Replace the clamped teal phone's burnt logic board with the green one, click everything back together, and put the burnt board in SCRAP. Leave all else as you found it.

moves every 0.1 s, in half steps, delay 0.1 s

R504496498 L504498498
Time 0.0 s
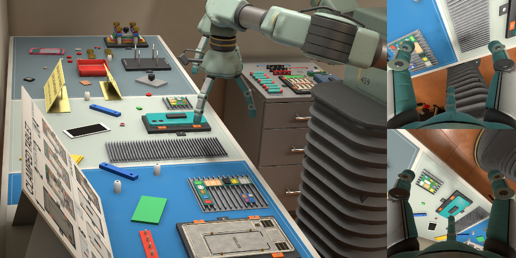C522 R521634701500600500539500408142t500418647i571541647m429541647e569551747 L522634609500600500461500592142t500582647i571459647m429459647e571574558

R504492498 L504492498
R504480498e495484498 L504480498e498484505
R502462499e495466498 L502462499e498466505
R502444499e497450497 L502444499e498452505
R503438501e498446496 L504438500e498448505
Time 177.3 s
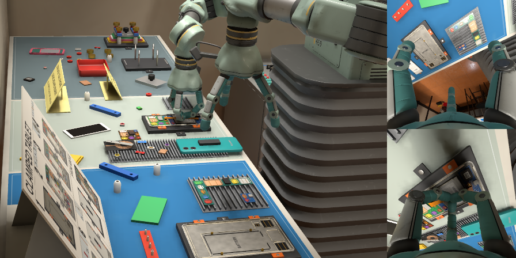C522 R502664667500600499564499423000t500491633i504502632m492506633e515598736 L527614551500600500478500598142t500582647i571459647m429459647e576556502

hold
R505510502
R504498500i494497497m508494496
R504496500t500501499i500500499m503497498
Rt500492500i509505500m494502499
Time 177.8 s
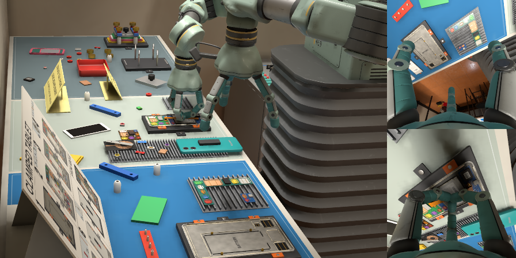C522 R502664667501600499564499423000t500491633i504502632m492506633e514598736 L526614551500600500478500598142t500582647i571459647m429459647e576556502

Rt500486499i515509500m488505499
Rt500486500i515509501m487507500
hold
Rt500497500m496502500
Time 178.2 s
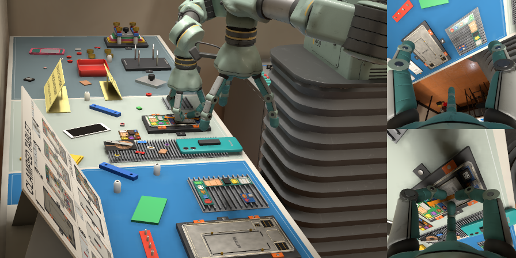C522 R502664667502600499564498423023t500479632i516509632m483509632e514598736 L526614552500600500478500598142t500582647i571459647m429459647e576556502

R500498500m499501500
R500496500
R500490500
R503484501501498497500
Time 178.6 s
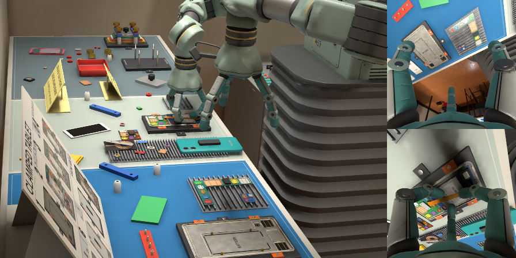C522 R502664667502600499564498423032t500476632i520512632m480512632e514598736 L526614552500600500478500598142t500582647i571459647m429459647e576556502

R503476501501496493500
R503468501503494490500t500505500i497498500m503498500
R500456500504490488500i496497500m504498500
R500448500505490485500t500505500m504498500
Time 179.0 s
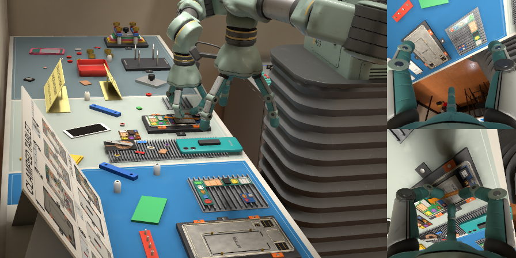C522 R503661667505600500565497424030t500477632i520512632m480512632e513596735 L526614552500600500478500598142t500582647i571459647m429459647e576556502

R500460500t500499500i499500500m500499500
R502478499502496495500t500501499i497499498m503498498
Rt500502500i498499500m502499500
Rt500501499i498499499m502499499
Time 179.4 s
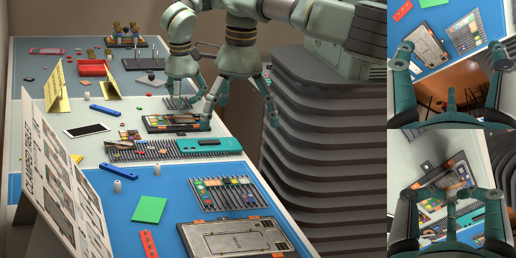C522 R502654667512599503568494427022t500481632i516510632m484509632e511591733 L526614552500600500478500598142t500582647i571459647m429459647e576556502

Rt500502499i496497498m504498498
Rt500500501i500499500m501500500
Rt500502500i498499499m502499499
R503506501500508500500t500500501i501501502m499501502
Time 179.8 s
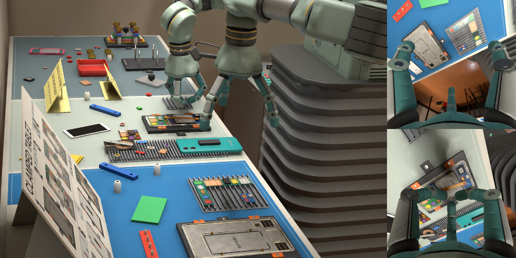C522 R502654667512599503569494427017t500483631i514508631m487508631e511591733 L526614552500600500478500598142t500582647i571459647m429459647e576556502

R502522499500522500500t500501499i499500500m501499500
R502536499500532500500t500500501i501501502m499501502
R502542499500534500500
R502538499498524501500
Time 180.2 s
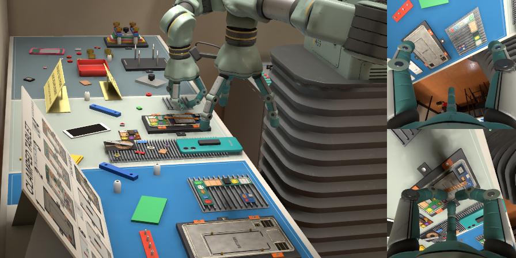C522 R503657666512599502560494421016t500483632i514508632m487508632e512594733 L526614552500600500478500598142t500582647i571459647m429459647e576556502

R503532501m499500500
R503520501
R503510501
hold
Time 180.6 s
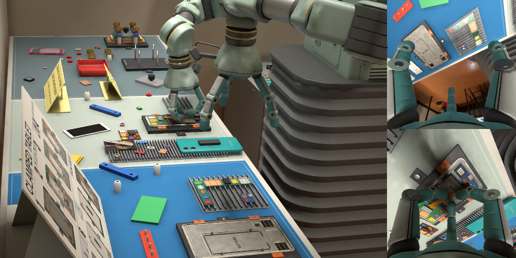C522 R503664666512599500552494415018t500483633i514509633m485508633e514599734 L526614552500600500478500598142t500582647i571459647m429459647e576556502

hold
Rt500505500i495497500m504498500
hold
Rt500505500m504498500
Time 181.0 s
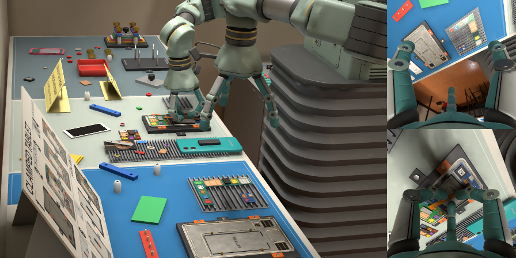C522 R503664666512599500552494415014t500485633i513507633m487508633e514599734 L526614552500600500478500598142t500582647i571459647m429459647e576556502

R502498499500502500500t500505500i495497500m504497500
Rt500505500i495497500m504497500
Rt500505500i495497500m504497500
Rt500506499i496497499m505497499
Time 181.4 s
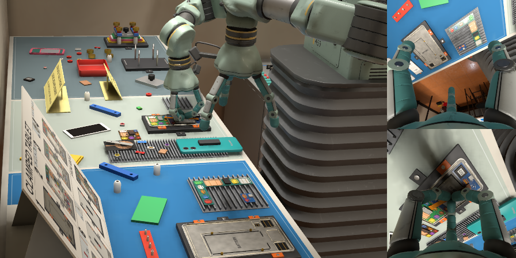C522 R502664666512599500551494414004t500490634i507504633m490506634e514599734 L526614552500600500478500598142t500582647i571459647m429459647e576556502

Rm506497499
Rt500503497i497498498m504498497
Rt500506496i494497496m507496495
Rt500507495i493496495m508495494
Rm508495494
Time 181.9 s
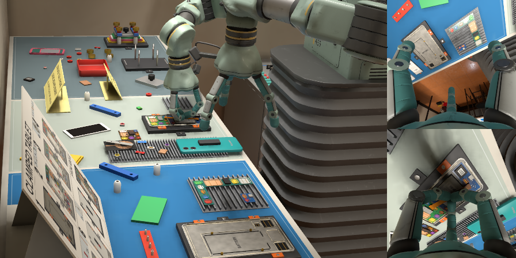C522 R502664666512599500551494414001t500490634i505503633m491506634e514599734 L526614552500600500478500598142t500582647i571459647m429459647e576556502

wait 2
R504496498
R504490498
R504478498
R502464499
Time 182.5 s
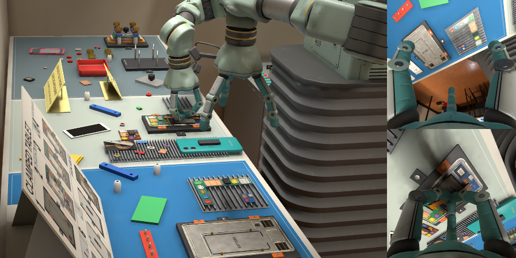C522 R503663666512599500551494414000t500491634i504503633m491505634e514599734 L526614552500600500478500598142t500582647i571459647m429459647e576556502

R502464499t500506496i495497496m507495495
R503476501t500504497i497498497m505496496
Ri497498498
hold
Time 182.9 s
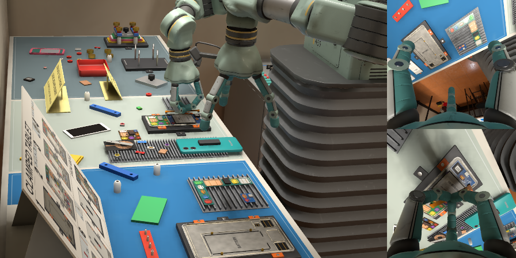C522 R503658666512599500551494414000t500491634i504503633m492506634e513596734 L526614552500600500478500598142t500582647i571459647m429459647e576556502

R501498502
hold
R501496502501496502500
R503492501500488506500
R503494501498480512500
R503504503497474514500
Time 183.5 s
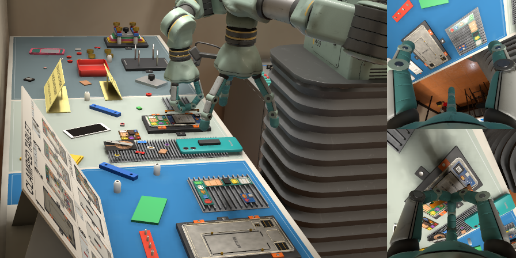C522 R502658666511599500553494416000t500491634i504503633m492506634e513595734 L526614552500600500478500598142t500582647i571459647m429459647e576556502

R502516504497474514500
R502526504498480512500e503504501
R503524501499488507500
R503514501
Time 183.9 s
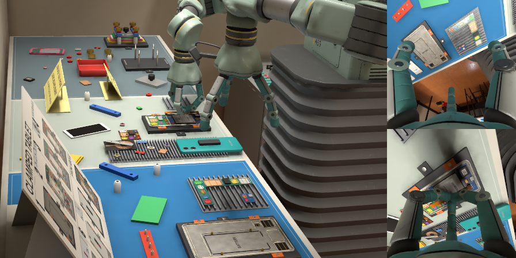C522 R502660667503600500566498425000t500491634i504503633m492506634e514595735 L526614552500600500478500598142t500582647i571459647m429459647e576556502

hold
hold
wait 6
R501502502
R501508502500502500500
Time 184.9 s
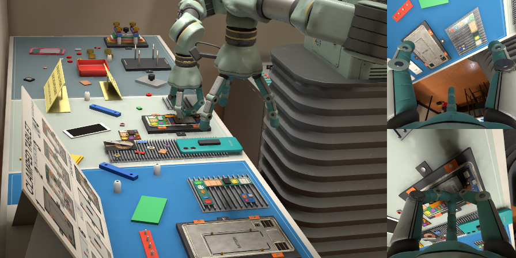C522 R502662667501600500567499426000t500491634i504503633m492506634e514596736 L526614552500600500478500598142t500582647i571459647m429459647e576556502

R501510502
R503510501
R503508501
R503510503
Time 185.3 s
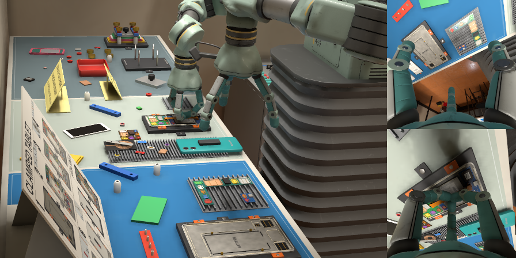C522 R502664667502600500567499426000t500491634i504503633m492506634e514597736 L526614552500600500478500598142t500582647i571459647m429459647e576556502

R503516503
R506518504t500505497i496497497m506496496
R506518504t500506497i495497497
Rm507495496
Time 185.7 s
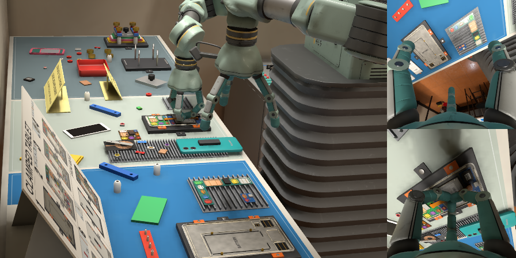C522 R502665667501600499567499426000t500491633i504503632m492506633e514597736 L527614552500600500478500598142t500582647i571459647m429459647e576556502

Ri494496497
hold
hold
R503506501
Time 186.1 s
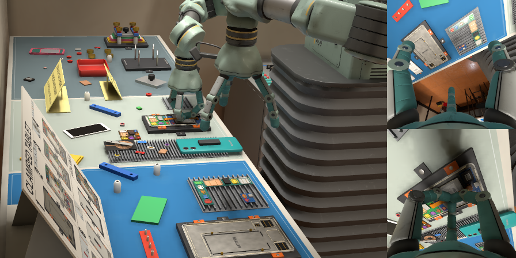C522 R502665667501600499567499426000t500491632i504503632m492506633e514597736 L526614551500600500478500598142t500582647i571459647m429459647e576556502

R502498499i495497497
R502496499t500502498i499499498m503497497
Rt500495499i507504500m496501499
Rt500490499i513507500m492504499
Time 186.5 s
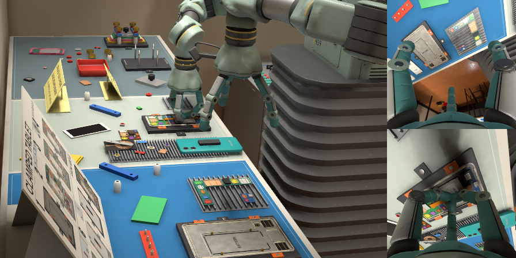C522 R502665667502600500567499426000t500491633i504503632m492506633e514597736 L526614552500600500478500598142t500582647i571459647m429459647e576556502

Rt500489500m490505500
Rt500490501i511506502m490505501
Rt500496500i505503501m495502500
Ri502501500m499500500
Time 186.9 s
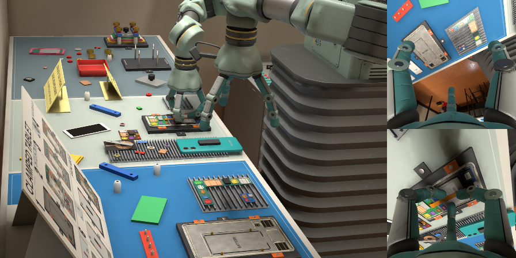C522 R502664667501600500567499426025t500479633i517510633m482510633e514597736 L526614552500600500478500598142t500582647i571459647m429459647e576556502

Rt500501500
R503488501i499500500m501500500
R503476501t500505500i497498500m503498500
R498462496t500502499i498499499m502499499
R494454491t500503498i496497497m505498497
